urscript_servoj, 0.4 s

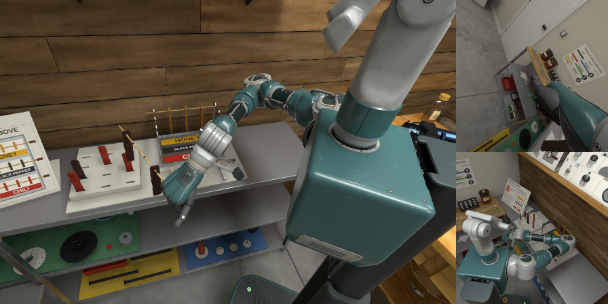R joints 69 45 -88 134 48 -49 14, 383 50 191, 26 9 -96, 18 97 14, 0, tips 54 100 78, 23 47 56, 5 45 53, -12 42 47, -29 43 47. Torso joints 758. Base. Camera 146 370 760, 23 -71 -67, -93 -37 7
servoj([1.2062, 0.7812, -1.5284, 2.3354, 0.8327, -0.8637, 0.2381])
rq_move(255)
set_thumb([0.054, 0.100, 0.078])
set_index([0.023, 0.047, 0.056])
set_middle([0.005, 0.045, 0.053])
set_ring([-0.012, 0.042, 0.047])
set_little([-0.029, 0.043, 0.047])
set_torso([0.758])
set_base([0.000, 0.000, 0.0000])

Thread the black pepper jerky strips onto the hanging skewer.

servoj([1.2921, 0.9474, -1.6522, 2.4123, 1.0617, -0.7535, -0.1023])
set_thumb([0.055, 0.100, 0.078])
set_index([0.023, 0.048, 0.055])
set_middle([0.005, 0.047, 0.053])
set_ring([-0.013, 0.043, 0.047])
set_little([-0.029, 0.044, 0.047])
set_base([0.000, 0.000, -0.0002])
